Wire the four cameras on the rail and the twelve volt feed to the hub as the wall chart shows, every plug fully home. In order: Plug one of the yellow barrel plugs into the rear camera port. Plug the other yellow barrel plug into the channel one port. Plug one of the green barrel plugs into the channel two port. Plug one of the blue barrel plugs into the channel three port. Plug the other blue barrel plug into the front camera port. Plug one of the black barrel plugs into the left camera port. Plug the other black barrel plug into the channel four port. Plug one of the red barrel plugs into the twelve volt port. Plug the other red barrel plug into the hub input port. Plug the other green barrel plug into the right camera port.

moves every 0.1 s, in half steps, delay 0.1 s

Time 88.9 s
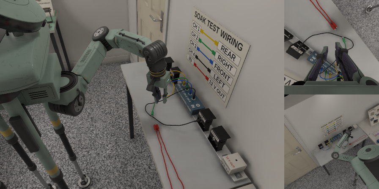C542 R521653412514599504411511544021e454612476

R483502485488420516500e498466485
R485502486490426514500
R488500491495444511500
R491500494498464508500
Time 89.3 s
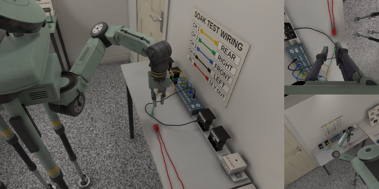C542 R518654409503600500401503490021e454605473

hold
hold
R500502500498500500495
R498512501
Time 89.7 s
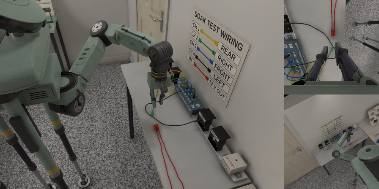C542 R517654408500600500402500479021e454603472

R493526502
R487546503500502500500
R483566502500504500500
R485578502500504500500e494528515
